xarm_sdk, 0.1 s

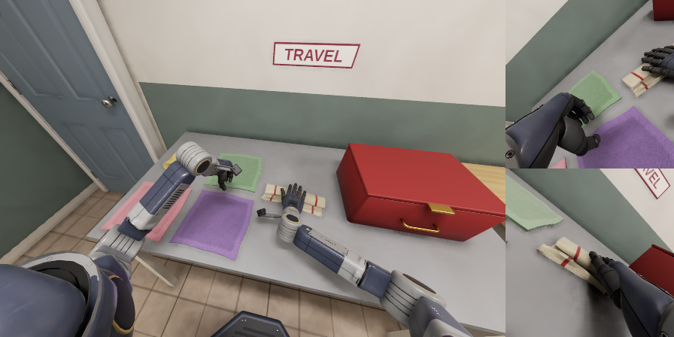R 575 -50 767, 37 -5 -93, 92 -12 38, 28, tips 56 104 74, 26 141 101, 4 153 102, -18 145 97, -40 123 85. L 522 203 926, 0 -1 -100, -100 9 0, 28, tips 15 -25 124, 21 -68 125, 4 -69 125, -12 -69 121, -27 -71 110. Base. Head 12 43. Camera 115 17 1406, 72 15 -68, 20 -98 0
right.set_servo_cartesian([574.7, -49.5, 766.9, 157.9, -0.1, 82.5])
right.set_gripper_position(250)
right.move_thumb(55.9, 103.8, 74.5)
right.move_index(26.3, 140.6, 100.6)
right.move_middle(4.3, 153.4, 102.3)
right.move_ring(-17.8, 144.6, 97.5)
right.move_little(-40.1, 122.6, 85.3)
left.set_servo_cartesian([521.7, 203.2, 925.8, 180.0, -0.3, -95.0])
left.set_gripper_position(251)
left.move_thumb(15.1, -25.2, 124.5)
left.move_index(21.0, -68.4, 124.9)
left.move_middle(3.9, -68.6, 125.0)
left.move_ring(-12.4, -68.7, 121.1)
left.move_little(-27.3, -70.8, 109.6)
base.move(0.0, 0.0, 0.0)
head.move(11.6, 42.6)

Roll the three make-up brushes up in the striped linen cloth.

right.set_servo_cartesian([567.4, -48.8, 767.5, 158.0, 0.0, 82.5])
right.set_gripper_position(246)
right.move_thumb(55.8, 104.1, 74.6)
right.move_index(26.3, 143.1, 97.2)
right.move_middle(4.4, 153.5, 102.1)
right.move_ring(-17.9, 144.7, 97.3)
right.move_little(-39.5, 122.1, 85.9)
left.set_servo_cartesian([521.8, 203.2, 925.8, 180.0, -0.3, -95.0])
left.set_gripper_position(248)
left.move_thumb(15.3, -24.8, 124.6)
left.move_middle(4.1, -68.7, 124.9)
left.move_ring(-12.8, -69.1, 122.0)
left.move_little(-27.2, -70.8, 109.7)
base.move(-0.2, 0.1, 0.0)
